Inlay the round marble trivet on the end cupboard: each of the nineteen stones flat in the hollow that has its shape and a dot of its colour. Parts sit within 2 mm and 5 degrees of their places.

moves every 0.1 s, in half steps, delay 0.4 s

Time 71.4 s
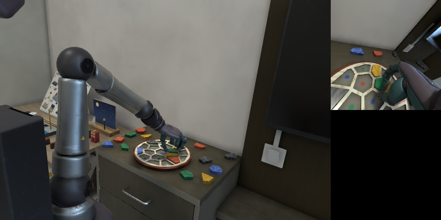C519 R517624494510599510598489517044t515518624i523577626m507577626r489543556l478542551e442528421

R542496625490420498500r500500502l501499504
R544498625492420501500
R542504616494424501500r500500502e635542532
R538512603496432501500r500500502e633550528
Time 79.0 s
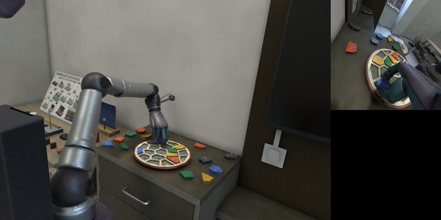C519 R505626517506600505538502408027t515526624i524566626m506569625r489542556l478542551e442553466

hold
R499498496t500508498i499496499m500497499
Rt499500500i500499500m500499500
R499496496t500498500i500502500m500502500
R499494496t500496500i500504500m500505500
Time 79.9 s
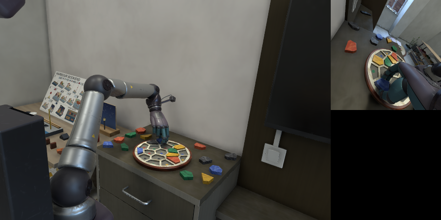C519 R505626517504600500538499408031t515523625i524567626m506570625r489542556l478542551e444556468

R416480581500468502500i500499500r500500502l500501504
R393490586499462504500
R374496579499458504500r500500502
R365500567499458504500t500501500r500500502l501500501
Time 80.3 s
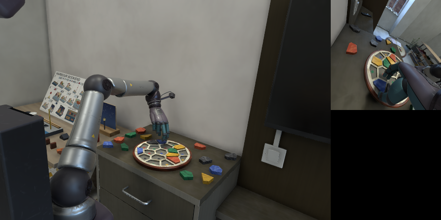C519 R504621519504600500541499409043t515518625i524576625m506576625r490541561l478540554e444556468

R370506550499460504500
R383514533501466504500r500500502l501499501
R415524514502476502500
R443530501r500500502
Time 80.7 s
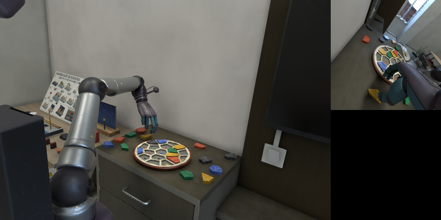C519 R486620533502600500559499419042t515518625i524575625m506575625r490541563l478540558e438559471

R470524495500494500500l500499501
hold
hold
R501500496
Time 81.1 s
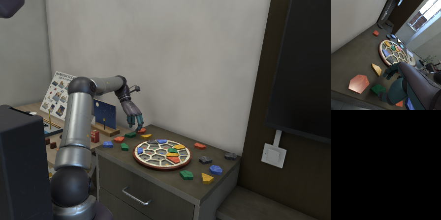C519 R468623539500600500573500431042t515519625i524575625m506575625r490541565l479540559e429559470

hold
hold
hold
R503514496
R501528496
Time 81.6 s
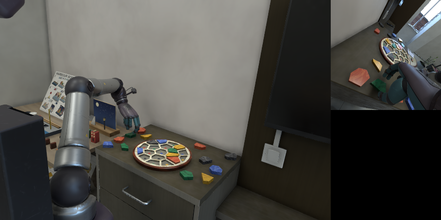C519 R466625539500600500574500433042t515519625i524575625m506575625r490541566l478539560e427559469

R501534496500502500500
R500526498
R500514498
hold
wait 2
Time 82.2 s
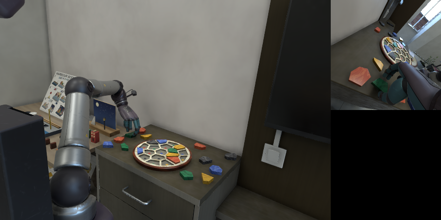C519 R466629538500600500574500432042t515519625i524575625m506575625r490541566l478539560e426559470

Rt500506500i500494500m500494500
Rt500502500i500499500m500499500
Rt500507499i499497500m500497500r500500499l501501499
Rt500505500i500495500m500495500r500499500l501500500
Ri500495500m500495500
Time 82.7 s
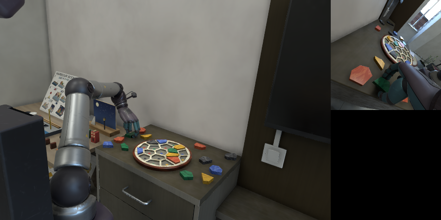C519 R466631538500600500573500432042t515519625i524575625m506575625r490541566l478539560e426560470

Rt500503500i500495500m500495500
Rt500503499i500499499m500499499
Rt500509498i499497499m500497499r500501498l500501498
Rt501514497i499495499m500494498r500500497l500500497
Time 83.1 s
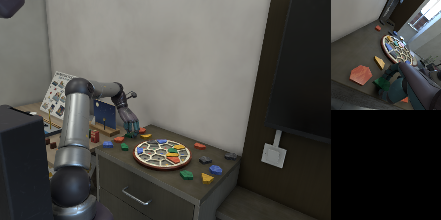C519 R466631539500600500573500432031t515525624i524570625m506571625r490540566l479539559e426560470

Rt501514496i499494499r500500497l501500497
R501496496t501514496i499492498m499492497r500500497l501501497
R501486496r500500497l501501497
R505474497500498502500r500500497
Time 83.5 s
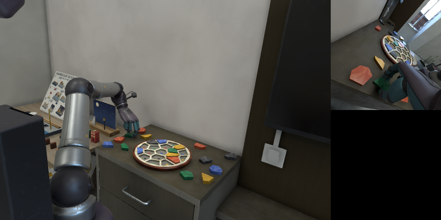C519 R466631539500600500573500432028t515526624i524568625m507569625r490540566l479539559e426560470

R516456501500490502500r500500497l500500498
R535446498500476502500
R551448484500456502500m500493498r500501497l500500498
R563460462497436504500
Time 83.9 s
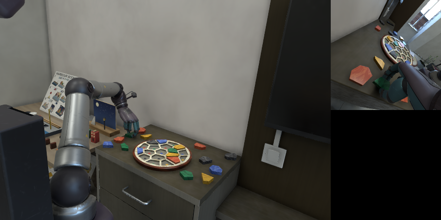C519 R466630538500600500573500432026t515527624i523567625m506568625r490540562l479540555e426560470

R564476442497424506500
R562488431499416506500r500501499l500501499
R559496423499414506500
R556498418499414506500
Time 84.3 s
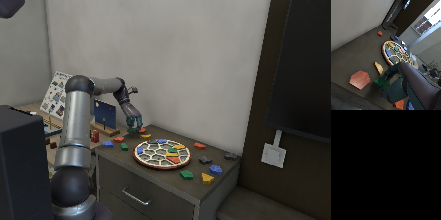C519 R470623538499600500580501440026t515527624i523567625m506568625r490540558l479540553e428556467

R553498413501416506500r500501499l500501500
R549498411501416506500
R546498404503416509500
R545498402503416509500
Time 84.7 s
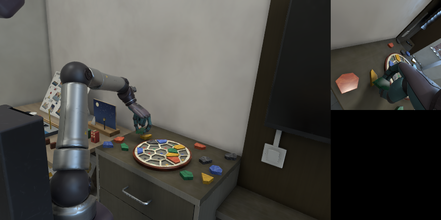C519 R480620529496600497598503480026t515527624i523567625m506568625r490541557l478541551e431541451

R541500399503416509500
R539500399503418509500
R534498402503424509500
R530496406503430509500
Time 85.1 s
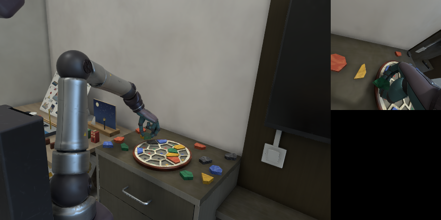C519 R489620515494600495596508528026t515527624i523567625m506568625r490542556l478542551e437531431

R525496407505432509500
R522498404505434509500
R518498402505434509500
R510500404505440507500
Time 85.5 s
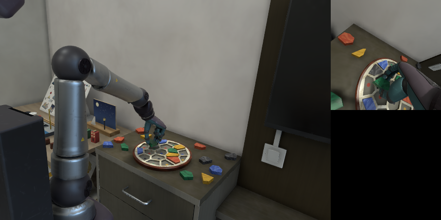C519 R495621499491599492573512567026t515527624i523567625m506568625r490542556l478542551e442527413

R500502413505450507500
R494510436503466505500
R496516463
R498516486
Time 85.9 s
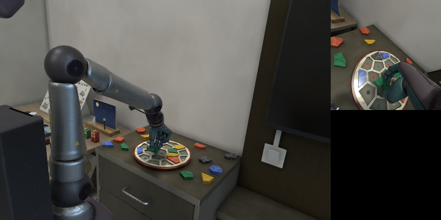C519 R498621483489599490543514589026t515527624i523567625m506568625r490542556l478542551e441526405

hold
R500504498
hold
hold
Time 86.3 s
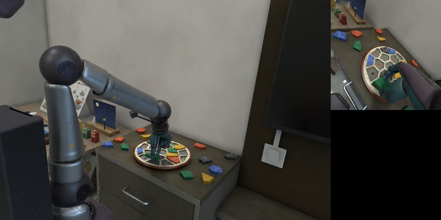C519 R498622472488599490522513597026t515527624i523567625m506568625r490542556l478542551e440526402

R498500498506500489500
R498502498509500479500
R496502497513500470500
R496502497513500468500
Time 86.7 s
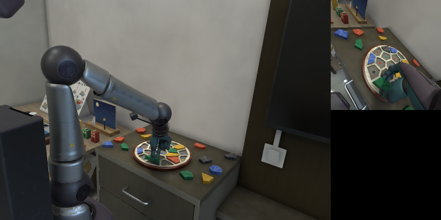C519 R498623471488599489521513597026t515527624i523567625m506568625r490542556l478542551e440526403

R494502497514500466500
R494502497513500468500e472504459
R496504497510500477500
R498506498506500487500
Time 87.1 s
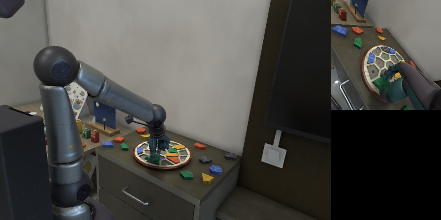C519 R498624471499600494522506597026t515527624i523567625m506568625r490542556l478542551e438526399

R498508500
R496506499
R494504497501500504500
R494504497500500510500
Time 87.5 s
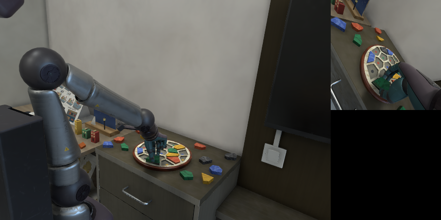C519 R498624471515599501522496597026t515527624i523567625m506568625r490542556l478542551e434527392

R498506498499500516500
R500508498499500518500
R500506498499500516500
hold
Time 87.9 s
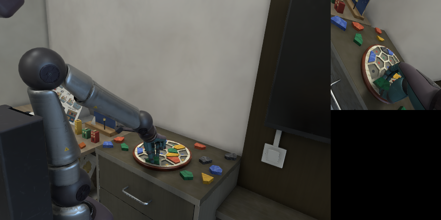C519 R498625471516599502522494597026t515527624i523567625m506568625r490542556l478542551e434527392

hold
hold
hold
Rt500507499i500496500m500496499
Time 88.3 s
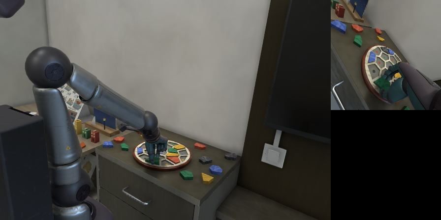C519 R498626471507600502523497597026t514527624i523567625m506569625r490542556l478542551e436526395

R496498497t500499500i500499500m500499500
Rt500498500i500502500m500502500
R498494500t500496500i500504500m500504500
R500482500t501489500i500510500m500510500r500499502l500499501
R507468507t501488500i500511500m500510500r500497503l500500503
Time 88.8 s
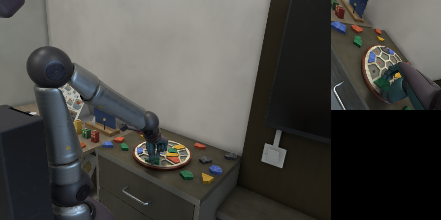C519 R498626471506600502523497597026t514527624i523568625m506569625r490542556l478542551e436526396

R529468535r500499506l500499503
R554478566500498500500r500499504l501497504
R579488596r500500503l501498505
R596494609500496500500r500500502
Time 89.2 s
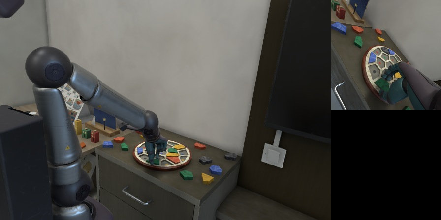C519 R497626471506600502523497597037t514522624i523573626m506574626r490542557l478541551e436526395

R603494612500496500500r500500502
R609494611500494500500r500500502l500500502
R614494608500494500500r500500502
R617494604500492500500
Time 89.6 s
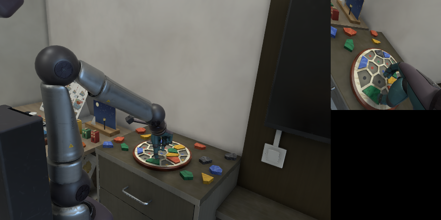C519 R504621480506600502522497597053t515513624i523581626m506581626r490540562l479539557e440526403

R622496597502490502500r500500501
R628496584502488502500
R633498554500482502500
R629498517500478502500
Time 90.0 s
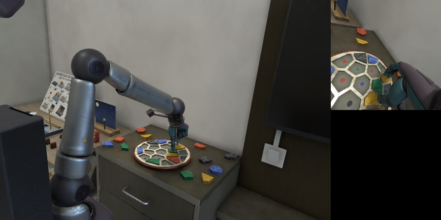C519 R522620498505600501519498598054t515513624i523581626m506581626r490540565l479539560e454529423

R593500454499476504500
R547500400501478504500
R498502364501480504500e501472443
R467504353502484502500
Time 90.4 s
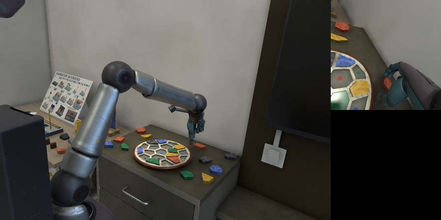C519 R542620513503600500513499599054t515513624i523581626m506581626r490540566l479539560e470540439

R447508353500488502500
R439510356500492502500
R430510359498494502500
R425510362498494502500
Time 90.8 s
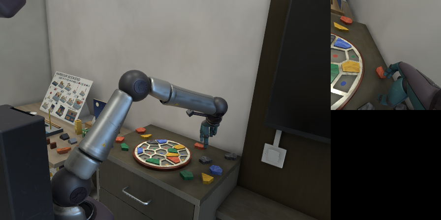C519 R553620501501600500500500600054t515513624i523581626m506581626r490540566l479539560e480543437

R423512374
R429512389
R443514416
R459514441
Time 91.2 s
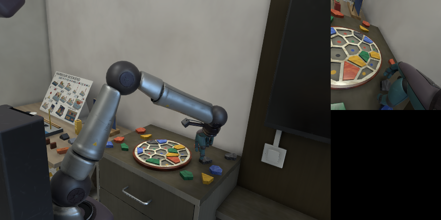C519 R544622478501600501494499600054t515513624i523581626m506581626r490540566l479539560e473535425

R475512468
hold
R495502493
hold
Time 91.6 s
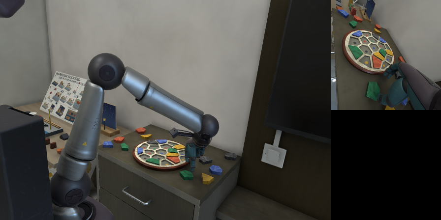C519 R533624459501600500492500600054t515513624i523581626m506581626r490540566l479539560e463530416

hold
hold
R500514500
R498528500
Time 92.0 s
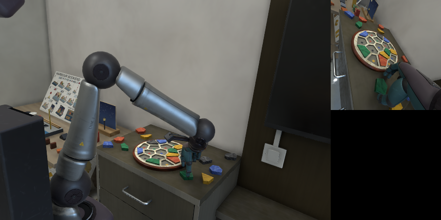C519 R530625455500600500492500600054t515513624i523581626m506581626r490540566l479539560e461529415

R498534500
R498526500
R500516498
hold
R498502498
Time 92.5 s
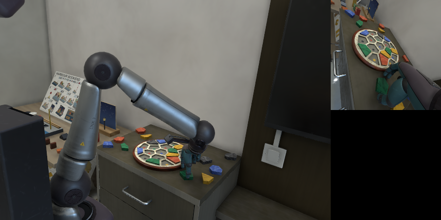C519 R530628455500600500492500600054t515513624i523581626m506581626r490540566l479539560e462529415

hold
hold
hold
hold
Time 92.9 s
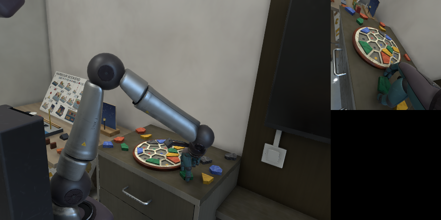C519 R530631455500600500492500600054t515513624i523581626m506581626r490540566l479539560e464530416

Rt500505500i501494500m500494500
Ri501489500m500489500
Rt500505500i500495500m500495500
Rt500504501i500495500m500495500
Rt500501500m500498499
Rt500506499i499495499m500495498r500501499l500500498
Rt501512498i499493499m500493498r500500497l501500497
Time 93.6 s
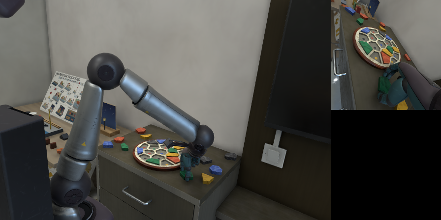C519 R530631455500600500492500600044t515516624i524575626m506576626r490540566l479539560e464530416

Rt501515497i499493498
R500496500t501516497i499492498m500493498r500500497l501501497
R500486500m500492498r500500497
R502476502l500500498
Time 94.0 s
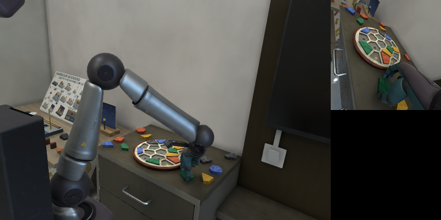C519 R530631455500600500492500600040t515517624i524571626m506572625r490540565l478539559e464530416

R515468523r500500497l500500498
R532466550502502500500
R550466587502510500500r499501497l500501498
R562468616502518498500e529520547
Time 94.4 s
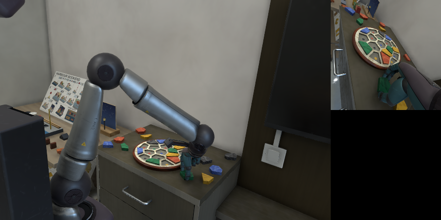C519 R530630456500600500492500600038t515518624i524571625m506571625r491540561l479540555e464530416

R561470636500530498500
R555474645503538496500r500501499l500501498
R546480651503550496500
R537486654505560495500
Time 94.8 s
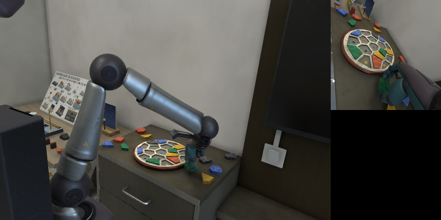C519 R535625464500600500495500600038t515518624i524571625m506571625r490541558l479540553e465531417

R525492656505570495500r500501499
R512496652507578495500
R495498639509584493500e430528604
R480498622509586493500
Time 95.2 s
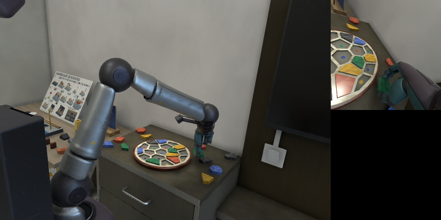C519 R545621488501600500517500599038t515518624i524571625m506571625r490542557l478541551e469534427

R463496601509588493500
R448494583509588493500
R431492560511588494500
R417492537511588494500
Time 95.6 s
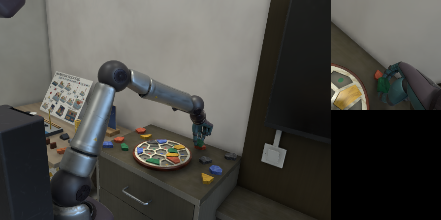C519 R547621512503600502557497582038t515518624i524571625m506571625r490542556l478541551e464538440

R399492510513588496500
R383492485513588496500e328596549
R371492457513582496500e331584519
R365494433511574498500e341570490
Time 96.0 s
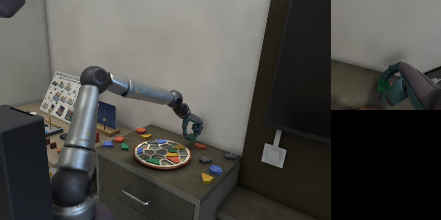C519 R539621525506600505588492546038t515518624i524571625m506571625r490542556l478541551e444546459

R369494412508558499500e358544462
R379496399506544501500
R401498401504530501500
R423504412
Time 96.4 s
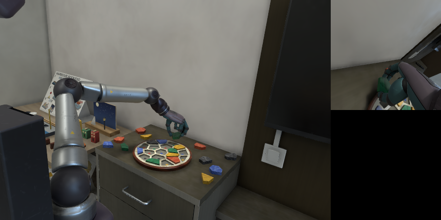C519 R520621524511599508599489501038t515518624i524571625m506571625r490542556l478541551e417560468

R454512438
R478518464498504502500
R493516483
hold
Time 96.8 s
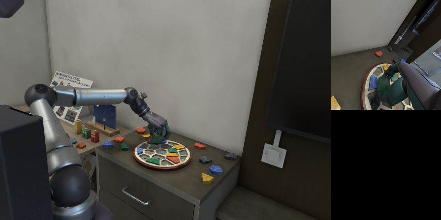C519 R501620510514599509597489477038t515518624i524571625m506571625r490542556l478541551e395566460

hold
R501500496
hold
hold
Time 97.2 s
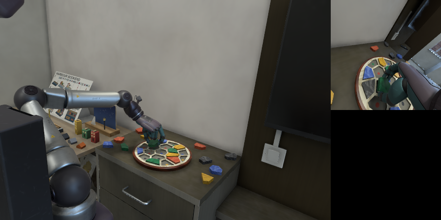C519 R496623504514599508596489474038t515518624i524571625m506571625r490542556l478541551e389566455

R504504499498496500500
R506508499496494499500
R506510499
R504508499
R501506496
R499504496
